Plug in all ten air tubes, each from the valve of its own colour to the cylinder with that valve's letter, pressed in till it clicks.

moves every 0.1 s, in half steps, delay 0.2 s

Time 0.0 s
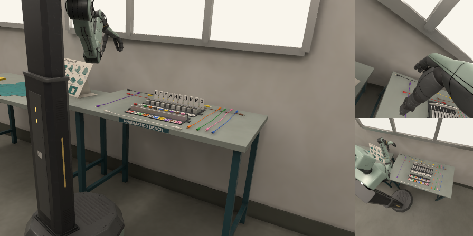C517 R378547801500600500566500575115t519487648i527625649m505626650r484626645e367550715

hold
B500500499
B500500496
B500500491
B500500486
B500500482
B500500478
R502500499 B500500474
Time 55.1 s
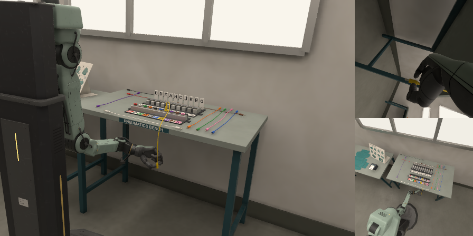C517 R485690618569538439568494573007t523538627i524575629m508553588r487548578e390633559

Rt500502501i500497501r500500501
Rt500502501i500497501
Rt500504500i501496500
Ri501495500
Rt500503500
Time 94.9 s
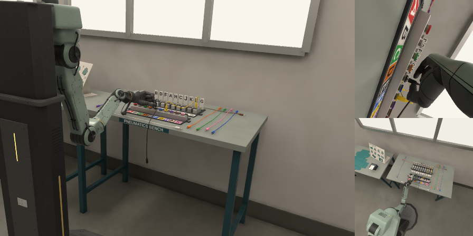C517 R476614680596527503500490600007t522537629i524576631m508552588r487548578e394629573

R506484498517506518500r500500501
R503490498511504509500
hold
hold
Ri500498500
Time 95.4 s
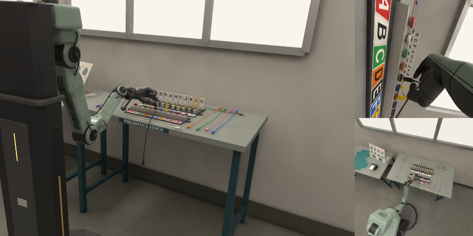C517 R476611680593537503505480598007t522538629i524575631m508553589r487548580e395629575

Rt500503500i501495500
Rt500504500i501495500
Ri501494500
Rt500503500i500494500
Rt500503500i500494500
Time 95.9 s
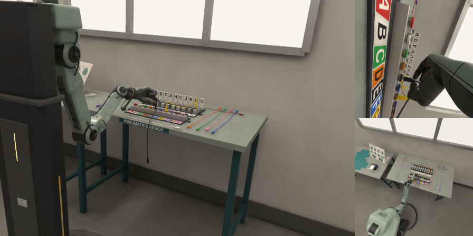C517 R476611680593536503505480598000t522542629i525569631m507553589r487548580e395629575

Rt500503500i501494500
Rt501502498i501496497
Rt501511494i502488493m500500497r500501497
Rt503519490i504482488m500500496r500500496
Rt503521488i504481487
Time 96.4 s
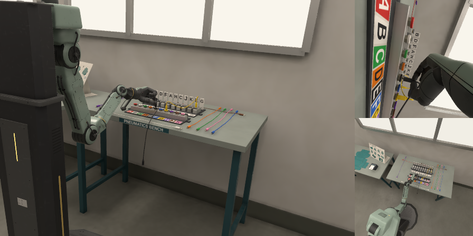C517 R476611679593536503505480598000t522543628i525564630m508553588r487549578e395629575

R500506500i504482488m500500496r500500497
R500510500t503516491i503485491r500500497
R499514498t503515492i503486492m500500496r500500497
R501516497t503518490i503484490m500500496r500501497
R502520499t504520489i504482488r500501497
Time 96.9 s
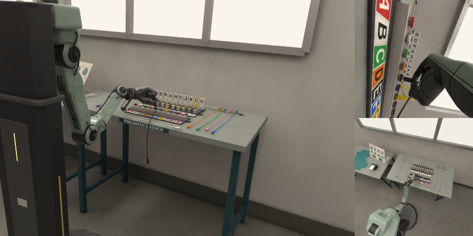C517 R476611679593536503505480598000t521545628i525563630m508553583r487548573e395629575

R502524499t505522487i505480486m500500497r500501497
R501526497m500500497r500501497
R501530497497500502500i505479486m500501497
R503534498r500501498
R503538498
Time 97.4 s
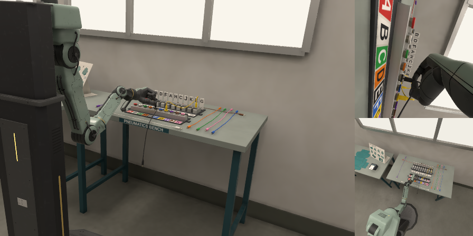C517 R476612679593536503505479598000t520546628i525564630m508553577r487550569e395629574

R502538496
R501536494
hold
R502536496
hold
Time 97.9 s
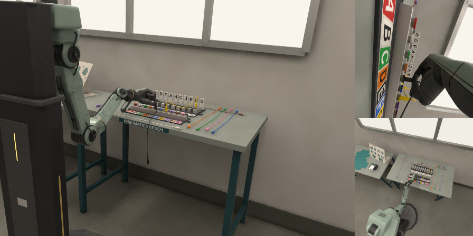C517 R476613679593536504505478597000t519547628i525565630m508554576r487551568e395629574

hold
R502518496
R502504496i505478486r500501500
R501502494t505514491i503486490m500500502r500500502
R501502494t503500498i500500497m500496505r500499506
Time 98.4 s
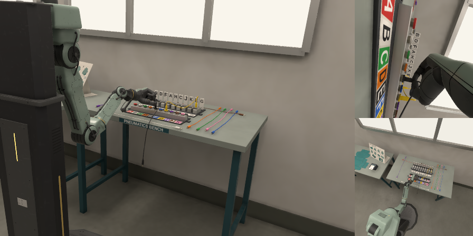C517 R476613679593537503505480598000t520546628i525564630m508554576r487551567e395629574

Rt502491501i499511500m500499511r500497511
Rt502489502i498512501m500500511
Rt501489502i498511501m500503506r500499506
Rt500496500i499504501m500500503
Rm500500501
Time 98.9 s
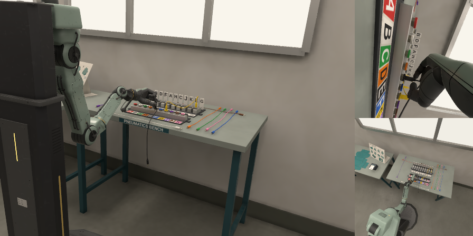C517 R477613679593537503505481598009t523536629i523577630m508553588r487548579e395629574

Rt500500499i500501500
R491498501i500500499
R483492500t500499500
R474482498
R470474499
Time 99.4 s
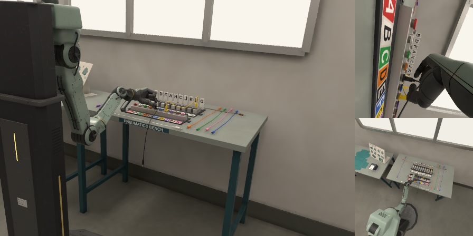C517 R475612679593537503505481598011t522535628i523578630m508553589r487548580e394629574

R466470499
R458468499
R456466499
R458468499
R476482500
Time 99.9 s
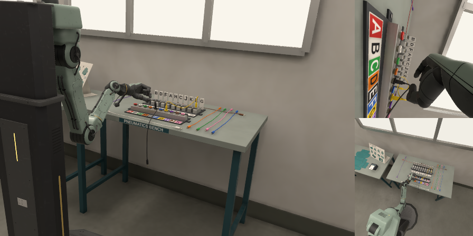C517 R464604678593537503505481598012t522535629i523578630m508553589r487548580e392629575

hold
hold
hold
hold
hold
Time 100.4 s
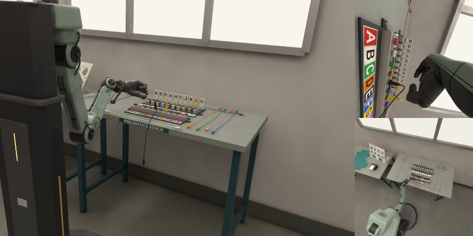C517 R461602678593537503505481598012t522535629i523578630m508553589r487548580e391629576

hold
R500500500
hold
hold
hold
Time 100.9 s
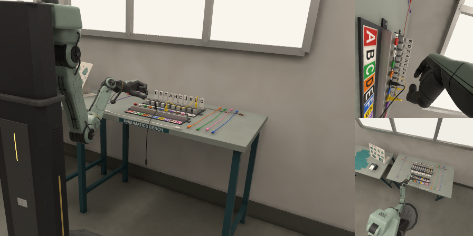C517 R461602678593537503505481598012t522535629i523578630m508553589r487548580e391629576

hold
hold
hold
hold
hold
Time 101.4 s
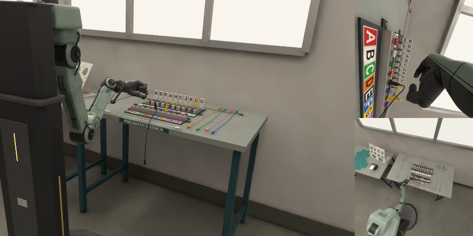C517 R461602678593537503505481598012t522535629i523578630m508553589r487548580e391629576

hold
hold
hold
hold
hold
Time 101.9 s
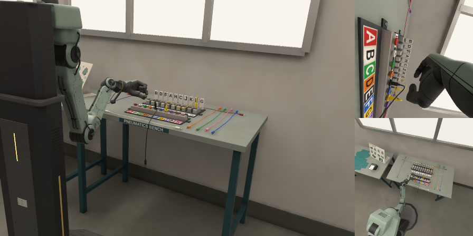C517 R461602678593537503505481598012t522535629i523578630m508553589r487548580e391629576

hold
hold
R492502481499506498500t500498500i500502500
R485506460497512499500
R479508444494516499500
R476512432494520499500
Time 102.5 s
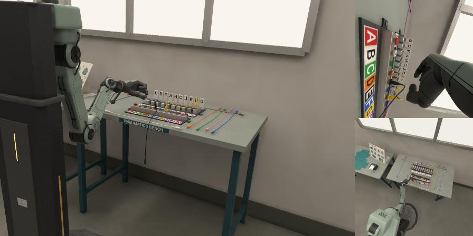C517 R460602675593536500508481598013t522534629i523579630m508553589r487548580e390630574

R470516421494524499500
R465522410493526497500
R460530399492526498500
R459542390493524500500
R461560393493524500500
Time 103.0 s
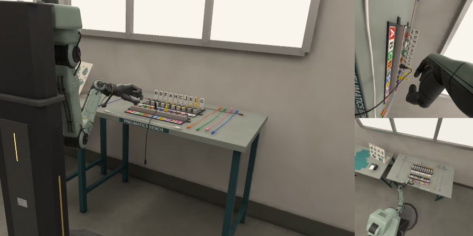C517 R452607653592535479527486595014t522533629i523580630m508553589r487548580e385632560

R467576402491522501500
R476596422491520501500
R484614441491518501500
R493626461492514503500
R503630479494512502500
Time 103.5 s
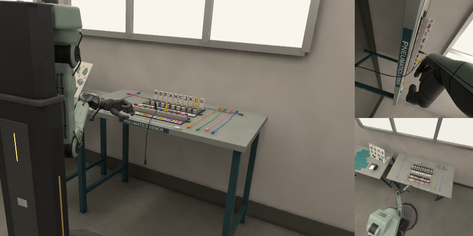C517 R443627626586533460544492589014t522533629i523580630m508553589r487548580e385633538

R513632494497510502500
R521626503
R528612513501502504500
R536596524503502505500
R540572538
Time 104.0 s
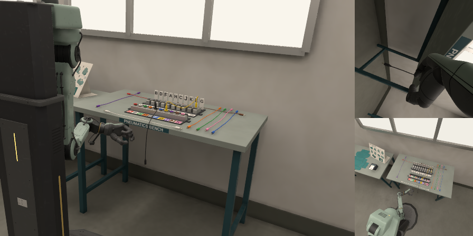C517 R446666623581532451552496585014t522533629i523580630m508553589r487548580e384633539

R539548546504500507500
R532528544506500505500
R522518533505500504500
R513510520
R508504512
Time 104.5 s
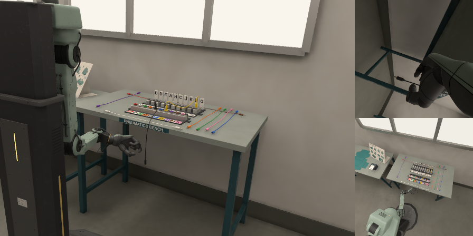C517 R455679632579536451554495584014t522533629i523580630m508553589r487548580e385633552

R503502505
R501500502501500502500
hold
hold
R508512494
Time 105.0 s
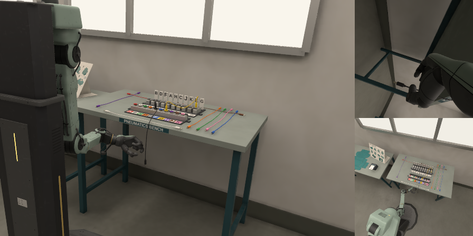C517 R457680635579537451554495584014t522533629i523580630m508553589r487548580e385633554

R517524489
R518526488
R519526489
R518528488501498502500
R518524488t500501500i500499500
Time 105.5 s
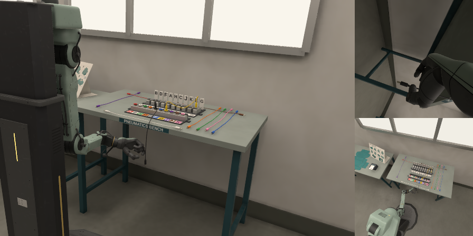C517 R460685633579537451554495584014t522533629i523580630m508553589r487548580e386633554

R520514487t500502499i500498499
R519506489502500499500t500501500i500499500
R518504488
R518502488
R521502488
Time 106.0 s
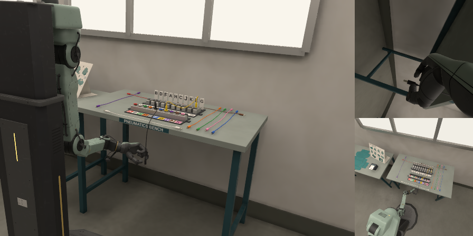C517 R466689629579538452554494584013t522534628i523579630m508553589r487548580e386633553

R518502490
R510500493
hold
hold
Rt500501500i500499500
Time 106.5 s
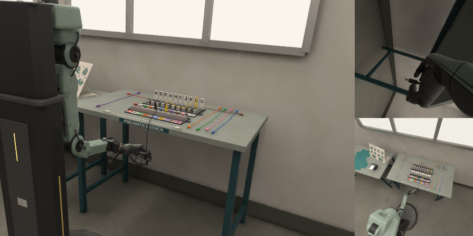C517 R470690627579538452554494584013t522534628i523579630m508553589r487548580e386633551

Ri500498500
Rt501506498i501494498m500500497r500500497
Rt500502500i500498500m500499500r500500501
Rt499503501i500496501m500500501r500500501
Rt499501501i500497501
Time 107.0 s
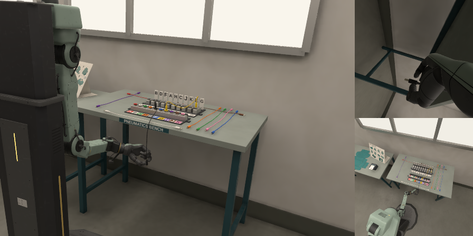C517 R470690627579538452554494584008t523537628i524575629m508553588r487548578e386633551

Rt500502500i501496500
Rt500503500i500495500
Ri500495500
Rt500503500i500495500
Rt500502499i500497499
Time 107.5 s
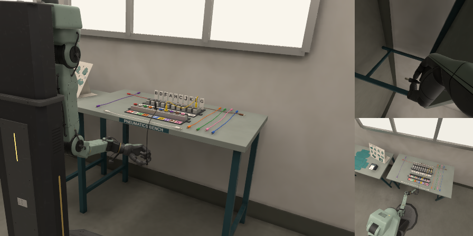C517 R470690627579538452554494584002t522540629i524570631m508553590r487548580e386633551

Rt501510495i502491495m500500497r500500497
Rt502517491i503485491m500499496r500500496
Rt503518490i504483490
Rm500500496r500500496
Ri502484491m500500496
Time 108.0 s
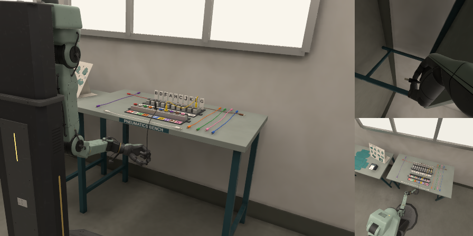C517 R470690627579538452554494584000t521542628i526567630m508552586r487548576e386633551

Rm500500496r500500497
Rt503517492m500500496r500501497
hold
Rm500500496r500501497
hold
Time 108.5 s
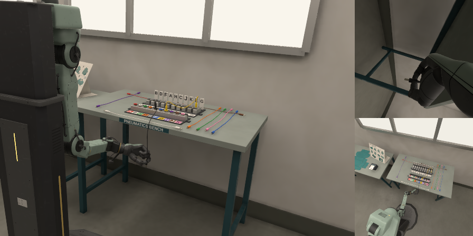C517 R470690627579538452554494584000t521543628i525567630m508552580r487549572e386633551

R499498498t504517491m500501497r500501497
R490488485500502500500
R481476472499504498500
R473464460498506497500m500501499r500501499
R470448455497508495500
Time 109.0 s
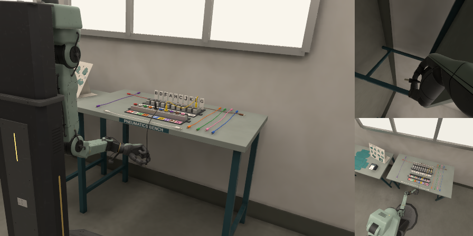C517 R468688625579538451555494584000t521543628i525567630m508553576r487550568e385633548

R469426461497510495500
R469406468497512492500
R472388476497510492500
R475374485497510492500
R479368495499508491500
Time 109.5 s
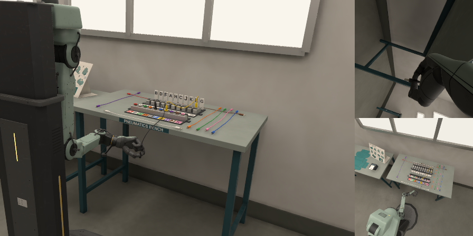C517 R459664613576533444561492579000t521543628i525567630m508554575r487551567e382633536

R485366506502506492500
R492364517502504492500
R498362526502504492500
R500364529503504491500
R501366533504502492500
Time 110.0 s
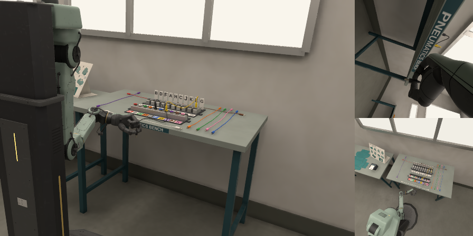C517 R455631615576529442563488576000t521543628i525567630m508554575r487551567e384633543

R503368539504500492500
R504370545503500493500
R506372552503500493500
R508374555504500492500
R510382558505498494500
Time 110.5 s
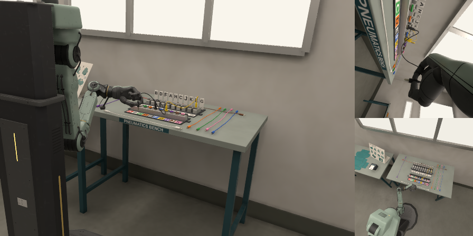C517 R456594626577527442563481575000t521543628i525567630m508554575r487551567e387631570

R514388563504498495500
R519390567502496496500
R524394571502496496500
R534402576504496495500
R549410580502494496500
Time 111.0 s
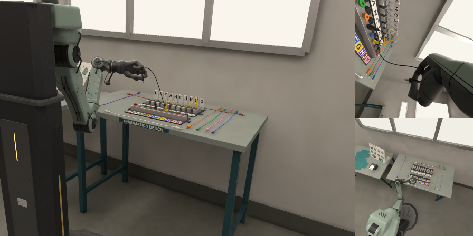C517 R460561643579526444561476575000t521543628i525567630m508554575r487551567e391616603

R569426581503494498500
R586444580503494498500
R599470575502492499500
R609494571501492502500
R617518566501492502500
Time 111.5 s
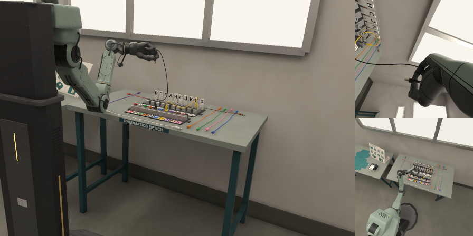C517 R478540666581526447558473576000t521543628i525567630m508554575r487551567e404597623

R618536560501492502500
R615554555499490503500
R609568550501490504500
R602582544502490506500
R597592540502488506500
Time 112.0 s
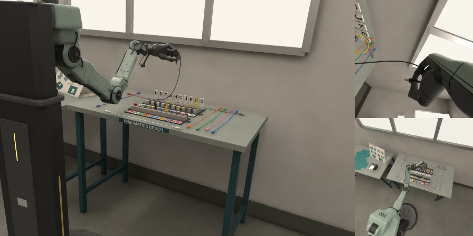C517 R510547683583528451555475579000t521543628i525567630m508554575r487551567e420588624

R591602538502488506500
R581610537501488509500
R552618537501488509500
R522622536501488509500
R494618531500490507500
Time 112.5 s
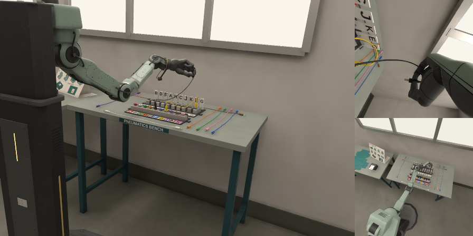C517 R535573694584533457551478583000t521543628i525567630m508554575r487551567e430584622

R480608523502492506500
R478596515502494506500
R486582507501496504500
R494560502499496503500
R497542499
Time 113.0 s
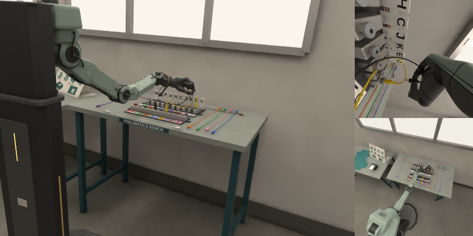C517 R533602701585538463546481586000t521543628i525567630m508554575r487551567e427588620

R501526497
R500514500
R500506500
hold
hold
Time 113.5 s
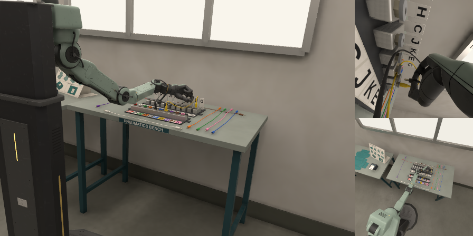C517 R532610701585539464545481587000t521543628i525567630m508554575r487551567e427589620

hold
R500506500503500501500
R497512499506500501500
R497514499
R500508500
R500506500
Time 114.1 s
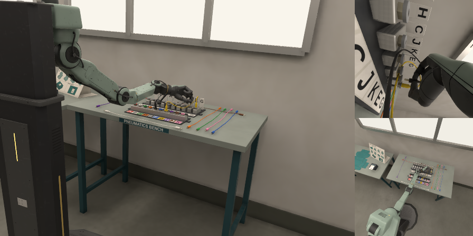C517 R532613701585540465545479587000t521543628i525567630m508554575r487551567e427590619

R500506500
hold
R500502500
hold
R500502500
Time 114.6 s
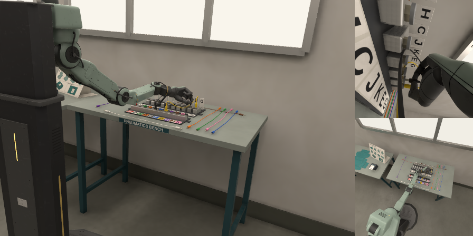C517 R532614701585540465545479587000t521543628i525567630m508554575r487551567e427590619

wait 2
R500506500t505525486i504477485
R500510500t505526484i505476483
R500514500t506527484i505475483
R500516500
R501518497
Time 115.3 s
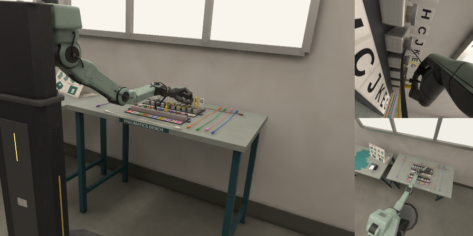C517 R532615701585540465545479587000t519543628i525567630m508554575r487551567e427589619

R501520497
R501520497
hold
hold
R502508499t507525485i505476484
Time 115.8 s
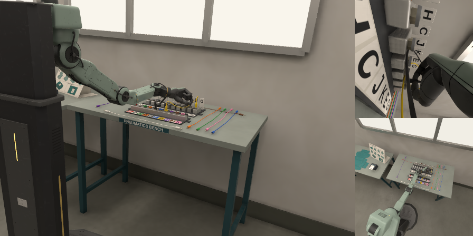C517 R532616701585540466545479587000t519544628i525567630m508554575r487551567e427589619

R501502497t507524486i505477485
R501502497t505518490i503483490m500499503r500499503
Rt504505497i501497497m500498508r500499506
Rt503496500i499507500m500500510r500497511
Rt502494501i498508501m500501509r500498510
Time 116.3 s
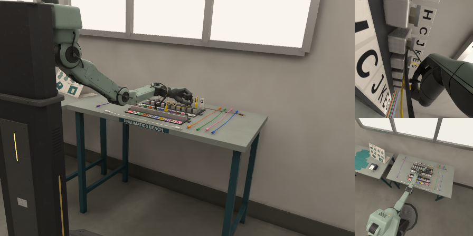C517 R532616701585540465545479587000t520543628i526567630m508553579r487550570e427590619

Rt502494501i498507501m500501508r500499506
Rt501497501m500500507
R500496500i499500500
R500496500t500501500i500499500
R500490500499500498500
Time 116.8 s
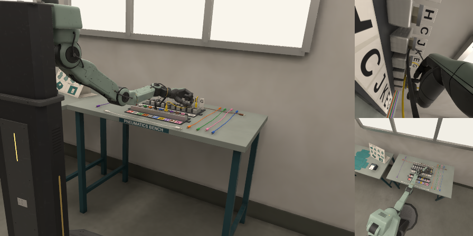C517 R532616701585540465545479587008t523537629i523576631m508553592r487548580e427590619

R500482500498500497500i500499500
R500478500496500498500m499500500
R500480500496500498500m499500499
R500488500
Rm500500499
